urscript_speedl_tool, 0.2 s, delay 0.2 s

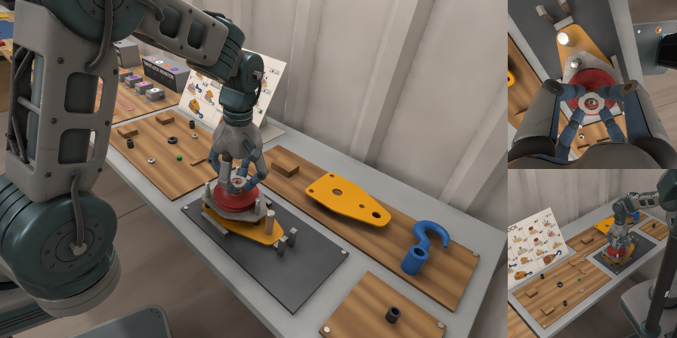R -19 440 536, 0 100 0, -92 0 39, 40, tips 0 -29 157, 27 0 156, 0 30 157, -32 0 156. Base. Camera 540, 3 60 80, 100 -5 0

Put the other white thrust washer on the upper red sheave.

speedl(in_tool([0.001, 0.000, 0.027, 0.00, 0.00, 0.00]), a=5)
rq_move(216)
set_thumb([0.000, 0.000, 0.000])
set_index([0.000, 0.000, 0.000])
set_middle([0.000, -0.005, -0.003])
set_ring([0.000, 0.000, 0.000])
set_base([0.000, 0.000, 0.00])
